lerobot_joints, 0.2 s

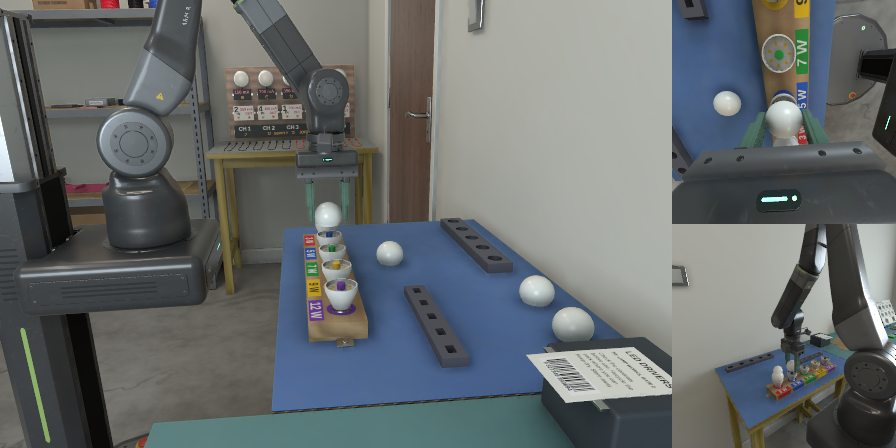R joints -9 29 117 -1 34 100, 391 -14 903, 0 -1 -100, -100 1 0, 50. Torso joints 472. Base. Camera 316 -899 1148, 10 95 -29, 99 -11 -2
{"j1.pos": -9.1, "j2.pos": 28.9, "j3.pos": 117.2, "j4.pos": -0.6, "j5.pos": 33.9, "j6.pos": 100.3, "grip.pos": 46, "t1.pos": 472.2, "forward.pos": 0.0, "left.pos": 0.0, "turn_left.pos": 0.0}

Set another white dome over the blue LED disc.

{"j1.pos": -9.0, "j2.pos": 29.6, "j3.pos": 117.3, "j4.pos": -0.6, "j5.pos": 33.1, "j6.pos": 100.2, "grip.pos": 45, "t1.pos": 472.2, "forward.pos": 0.0, "left.pos": 0.1, "turn_left.pos": 0.0}
